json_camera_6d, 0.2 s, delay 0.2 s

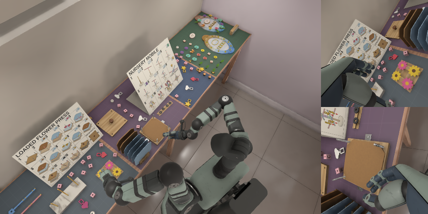R 27 184 1434, -99 10 8, 9 13 99, 12, tips 12 27 104, 20 51 105, 6 51 105, -9 34 55. L -253 367 1097, -4 54 84, 62 67 -40, 81, tips 13 10 103, 18 -89 104, 3 -90 105, -11 -90 102. Base. Camera 1407, 4 -53 -84
{"right": {"position": [0.027, 0.184, 1.434], "rotation": [-0.089, -0.986, 0.140, 0.089, 0.132, 0.987], "gripper": 0.012, "thumb": [0.012, 0.027, 0.104], "index": [0.020, 0.051, 0.105], "middle": [0.006, 0.051, 0.105], "ring": [-0.009, 0.034, 0.055]}, "left": {"position": [-0.253, 0.367, 1.097], "rotation": [0.781, -0.511, 0.361, 0.624, 0.673, -0.398], "gripper": 0.081, "thumb": [0.013, 0.010, 0.103], "index": [0.018, -0.089, 0.104], "middle": [0.003, -0.090, 0.105], "ring": [-0.011, -0.090, 0.102]}, "base": [0.000, 0.000, 0.000]}

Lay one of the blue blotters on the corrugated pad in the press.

{"right": {"position": [0.008, 0.194, 1.421], "rotation": [-0.277, -0.938, -0.206, -0.058, -0.198, 0.978], "gripper": 0.012, "thumb": [0.013, 0.027, 0.104], "index": [0.020, 0.052, 0.105], "middle": [0.006, 0.051, 0.105], "ring": [-0.009, 0.034, 0.055]}, "left": {"position": [-0.253, 0.367, 1.097], "rotation": [0.780, -0.511, 0.361, 0.624, 0.673, -0.397], "gripper": 0.081, "thumb": [0.013, 0.010, 0.103], "index": [0.018, -0.089, 0.104], "middle": [0.003, -0.090, 0.105], "ring": [-0.011, -0.090, 0.102]}, "base": [0.000, 0.000, 0.000]}
